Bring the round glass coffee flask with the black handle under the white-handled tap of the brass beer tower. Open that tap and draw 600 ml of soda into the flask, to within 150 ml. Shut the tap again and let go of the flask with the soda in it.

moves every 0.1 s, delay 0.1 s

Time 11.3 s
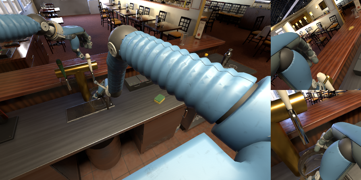C541 R419674440429569516522500598094t527513698i537632700m507635700r478634694e490539345 L413590446508594534479535409072t527474698i537376700m507376700r478375694e376524286

R502497498t499531498i500483499m500490499r501496500 L502504498t500493500i500507500m500507500r500507500
R502496499t499524498i500486499m500492499r501497500 L502511499t500488500i500512500m500512500r500512500
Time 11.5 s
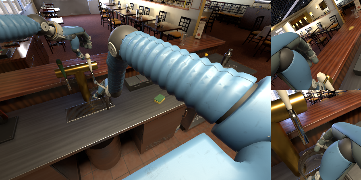C541 R419674440429569516522500598094t527513698i537632700m507635700r478634694e490539345 L413590446508593535479536409072t527474698i537377700m507376700r478375694e376524286

R502496499t499520499i500489499m500494499 L503521501t500488500i500512500m500512500r500512500
Rt499517499i500490499r500498500 L503526501t500490500i500512500m500512500r500512500
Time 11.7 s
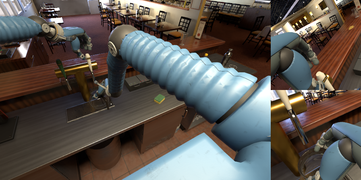C541 R420674440429569516522500598095t526512698i537632700m507635700r478634694e490539345 L413592446508594534479535409054t527465698i537386700m507385700r478384694e376525287

Rt499515500i500492500m500495500 L503527501501500501500t500490500i500512500m500512500r500512500
Rt499514500i500493500m500496499r500499500 L503525500t499490500i500512500m500512500r500512500
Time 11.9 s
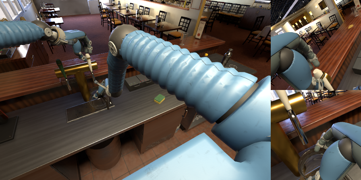C541 R420674440429569516522500598095t526512698i537632699m507635700r478634694e490539345 L413597447508594534479535409041t527460698i537393700m507392700r478391694e377527288

Rt499513500 L503521500t499489500i500513500m500512500r500512500
Rt499512500i500494500 L503517499t500493500i500500499m500506500r500505500
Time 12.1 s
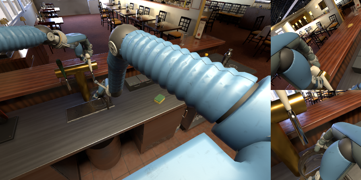C541 R420674440429569516522500598096t526512698i537632700m507635700r478635694e491538345 L413602448508594535479535409025t526453699i537402700m507402700r478401694e378530289

Rt500511500 L502510498t501502499i500497499m500506499r500506500
Rm500496500 L502505498t501496498i500504499m500500499r500506500
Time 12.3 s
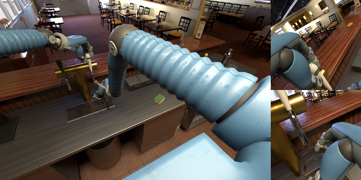C541 R420674440429569516522500598096t525511698i537632700m507635699r478635694e491538346 L413605448508594535479535409024t526452699i537400699m507406700r478404694e378532289

Rr500499500 Lt501493498i500508499m500500499
Rt501511500i500495500 Lt501489498i500509499
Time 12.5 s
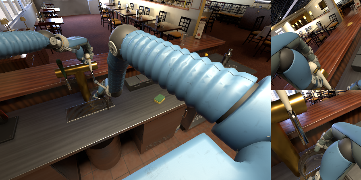C541 R420674440429569516522500598096t525511698i537632700m507635700r478635694e491539345 L413605448508594535479535409022t526452698i537402700m507406699r478408694e378532289

Lm500501500
Rt501510500
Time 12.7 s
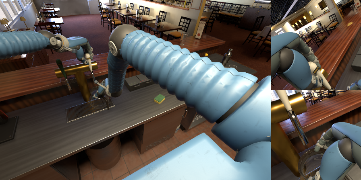C541 R420674440429569516522500598096t525511698i536633700m507635700r478635694e491538346 L413605448508594535479535409021t526451698i537403700m507406699r478410694e378532290

Lt501491498
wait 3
R500497498
hold
Rt502510500m500497499
R500497498
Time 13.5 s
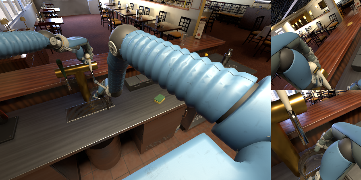C541 R420674440429569516522500598096t525511698i536633700m507635700r478635694e490538345 L413605448507594535479535409021t526452698i537404700m507407699r478410694e378532290

hold
hold
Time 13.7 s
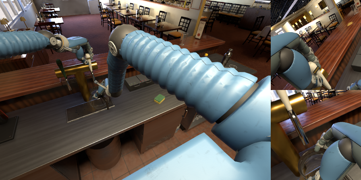C541 R419673440429569516522500598096t526511698i536633700m507635699r478635694e490538345 L413605448507594535479535409021t526452698i537404700m507407699r478410694e378532290

L507498493502499500500e502512503
L510499488503499500500e500501501
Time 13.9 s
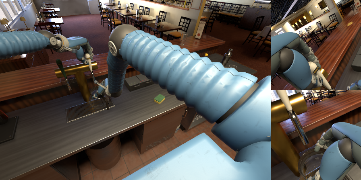C541 R419673440429569516522500598096t526511698i536633700m507635699r478635694e490538345 L413605448507593535479536409021t526451698i537404700m507407699r478410694e378532289

L514500481504500501500e499488498
L517502475e503477497
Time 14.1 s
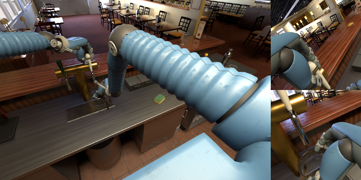C541 R419673440429569516522500598096t526511698i536633700m507635699r478635694e491538345 L414606447507593536480537409019t525450697i537403700m507407699r478410694e378531289

L517503474e506479498
L516505475501500501500e506486500
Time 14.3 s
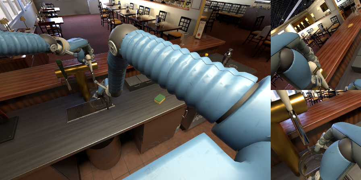C541 R420673440429569516522500598096t526511698i536633700m507635699r478635694e491538345 L416607443507592539479539410019t524450697i537404700m507407699r478410694e379520287

L514507477t504492499i500507498r500501500e497502499
L514507479500499501500e487517497
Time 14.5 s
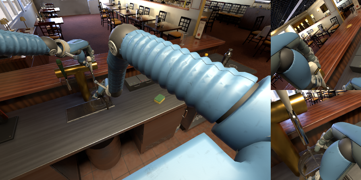C541 R419673440429569516522500598096t526511698i536633700m507635699r478635694e490538345 L417607441506592539479540411018t524450698i537405700m507407699r478410694e379517286

L514510477501499501500t505491498m500501500e476531494
L513512475502500501500t504491498i499506498r500501500e476535494
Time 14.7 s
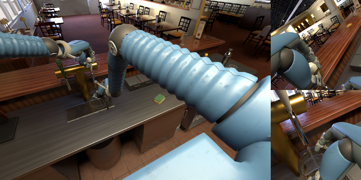C541 R419673440429569516522500598096t526511698i536633700m507635699r478635694e490538345 L418608439505592540480540411017t526449698i537406700m507406699r478410694e373522284

L513515475503501500500m500502499e480534495
L511514478502501500500e487529497
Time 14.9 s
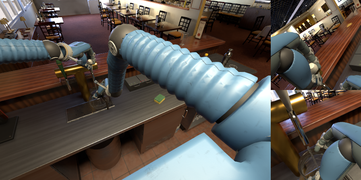C541 R420673440429569516522500598096t526511698i536633700m507635699r478635694e491538345 L420609437504591541479541411017t527448698i537406700m507406699r478411694e371525283

L508511484t501492498e496518500
Le504507504
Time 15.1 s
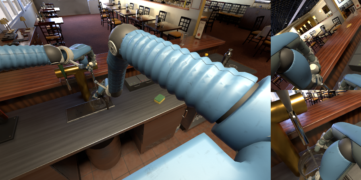C541 R420673440429569516522500598096t526511698i536633700m507635699r478635694e491538345 L421611434503590543479543412017t527449698i537406700m507406698r478411694e366531281

L504504493499501499500
Rt503510500m499497500
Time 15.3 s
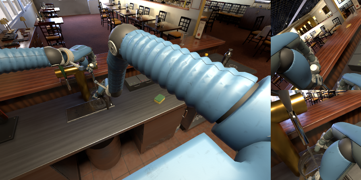C541 R419673440429569516522500598096t526511698i536633700m507635699r478635694e490538345 L422612433503590544479543412017t527449698i537406699m507406699r478411694e364534280

hold
hold
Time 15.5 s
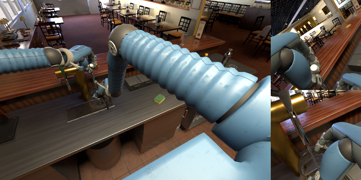C541 R419673440429569516522500598096t527512698i536633700m507635699r478635694e490538345 L422612433504590544479543412017t527449698i537406699m507406699r478411694e364534280

hold
hold
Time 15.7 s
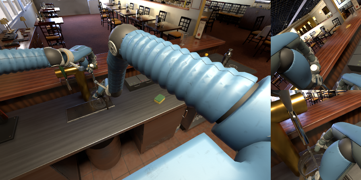C541 R419673440429569516522500598096t527512698i536633700m507635699r478634694e491538345 L422612433504590544479543412018t527449698i537406699m507405699r478411694e364535280

hold
L502501496
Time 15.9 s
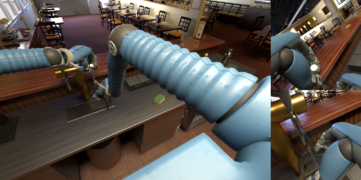C541 R419673440429569516522500598096t527512698i536633700m507635699r478634694e490538345 L422612433504590544479543412018t527449698i537406699m507405699r478411694e364535280

hold
hold
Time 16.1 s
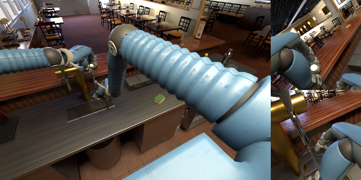C541 R419673440429569516522500598096t527512698i536633700m507635699r478634694e490538345 L422612433504590544479543412018t527449698i537406699m507405699r478411694e364534280

Rt501510500m500497500r500499500
hold
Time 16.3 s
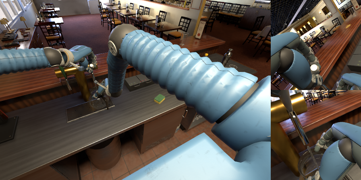C541 R420673440429569516522500598096t527512698i536633700m507635700r478634694e491538345 L422612433504590544479543412018t527449698i537406699m507405699r478411694e364534280

hold
hold
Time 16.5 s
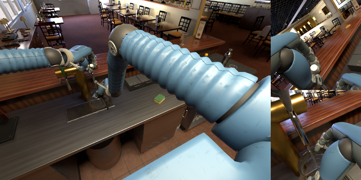C541 R420673440429569516522500598096t527512698i536633700m507635700r478634694e490538345 L422612433504590544479543412018t527449698i537406699m507405699r478411694e364534280

hold
hold
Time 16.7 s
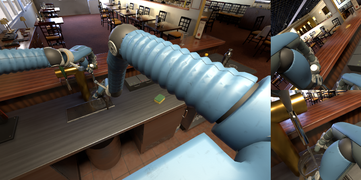C541 R420673440429569516522500598096t527512698i536633700m507635700r478634694e490538345 L422612433504590544479543412018t527449698i537406699m507405699r478411694e364534280

hold
Lt500491498i500505499m501503500
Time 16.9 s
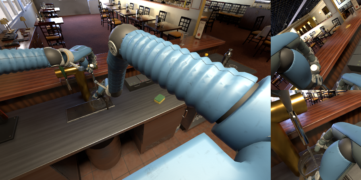C541 R420673440429569516522500598096t527512698i536633700m507635700r478634694e490538345 L422612433504590544479543412018t527449698i537406699m507405699r478411694e364534280

hold
hold
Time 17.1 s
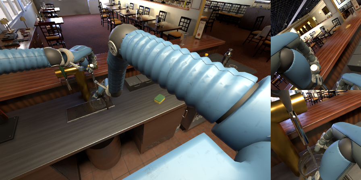C541 R420673440429569516522500598096t527512698i536633700m507635700r478634694e490538345 L422612433504590544479543412018t527449698i537406700m507406699r478411694e364534280

Rt500510500i501494500
hold
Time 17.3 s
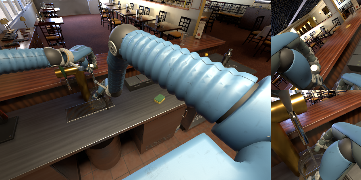C541 R420673440429569516522500598096t527512698i536633700m507635700r478634694e490538345 L422612433504590544479543412018t527449698i537407700m507406699r478411694e364534280

hold
hold
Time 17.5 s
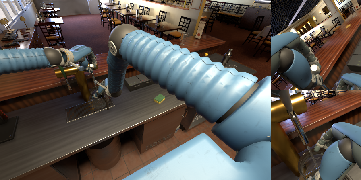C541 R420673440429569516522500598096t526512698i537633700m507635700r478634694e490538345 L422612433504590544479543412018t527449698i537407700m507406699r478411694e364534280

hold
hold
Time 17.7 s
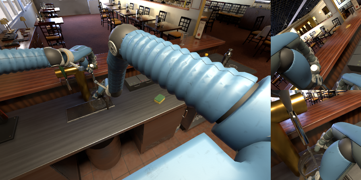C541 R420673440429569516522500598096t526512698i537633700m507635700r478634694e490538345 L422612433504590544479543412018t527449698i537407700m507406699r478411694e364534280

hold
hold
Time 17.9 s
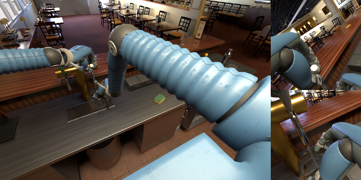C541 R420673440429569516522500598096t526512698i537633700m507635700r478634694e490538345 L422612433504590544479543412018t527449698i537407700m507406699r478411694e364534280

hold
hold
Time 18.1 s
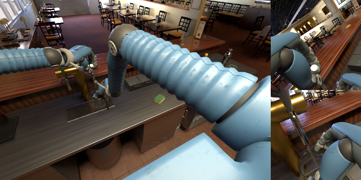C541 R420673440429569516522500598096t526512698i537633700m507635700r478634694e490538345 L422612433504590544479543412018t527449698i537407700m507406699r478411694e364534280

hold
hold
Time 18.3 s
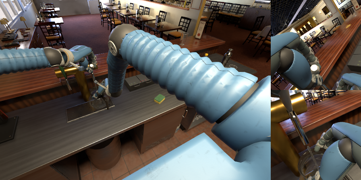C541 R420673440429569516522500598096t526512698i537633700m507635700r478634694e490538345 L422612433504590544479543412018t527449698i537407700m507406699r478411694e364534280

hold
hold
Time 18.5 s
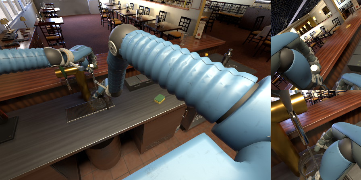C541 R420673440429569516522500598096t526512698i537633700m507635700r478634694e490538345 L422612433504590544479543412018t527450698i537407700m507406699r478411694e364534280

hold
hold
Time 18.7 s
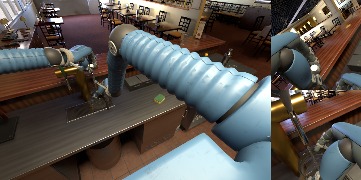C541 R420673440429569516522500598096t526512698i537633700m507635700r478634694e490538345 L422612433504590544479543412018t527450698i537407700m507406699r478411694e364534280

hold
hold
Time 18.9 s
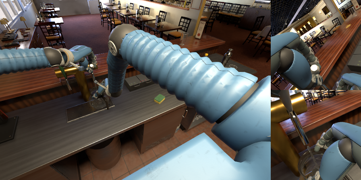C541 R420673440429569516522500598096t526512698i537633700m507635700r478634694e490538345 L422612433504590544479543412018t527450698i537407700m507406699r478411694e364534280

hold
Lt499491498
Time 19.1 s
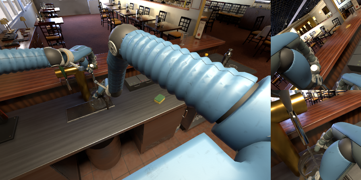C541 R420673440429569516522500598096t526512698i537633700m507635700r478634694e490538345 L422612433504590544479543412018t527450698i537407700m507406699r478411694e364534280

hold
hold
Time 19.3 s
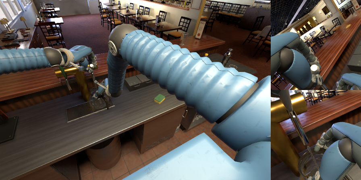C541 R420673440429569516522500598096t526512698i537633700m507635700r478634694e490538345 L422612433504590544479543412018t527450698i537407700m507406699r478411694e364534280

hold
hold
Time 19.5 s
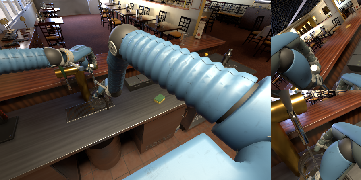C541 R420673440429569516522500598096t526512698i537633700m507635700r478634694e490538345 L422612433504590543479543412018t527450698i537407700m507406699r478411694e364534280

hold
hold
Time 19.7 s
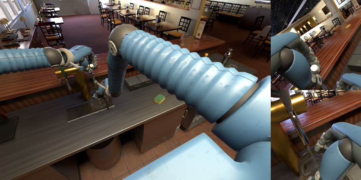C541 R420673440429569516522500598096t526512698i537633700m507635700r478634694e490538345 L422612433504590543479543412018t527450698i537407700m507406699r478411694e364534280

hold
hold
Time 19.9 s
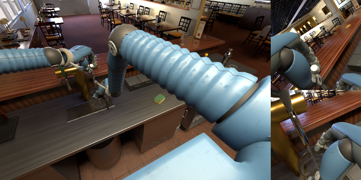C541 R420673440429569516522500598096t526512698i537633700m507635700r478634694e490538345 L422612433504590543479543412018t527450698i537407700m507406699r478411694e364534280

hold
hold
